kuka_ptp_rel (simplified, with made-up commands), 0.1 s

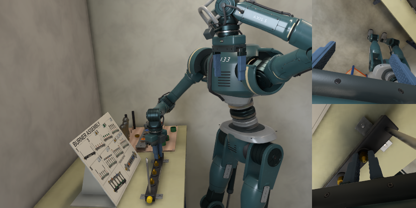R joints 33 33 -57 108 -134 100 124, 376 -149 44, -3 -3 -100, -92 -38 4, 18. L joints 146 71 -103 119 127 -115 54, 290 308 475, 1 0 -100, 0 -100 0, 110. Torso joints 478. Base. Camera 842 1045 615, -36 -90 -24, -92 39 -8

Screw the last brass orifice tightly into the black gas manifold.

R: PTP_REL {A1 0.00, A2 0.07, A3 -0.13, A4 0.44, A5 -0.39, A6 0.08, A7 0.33}
R: GRIP(27.6)
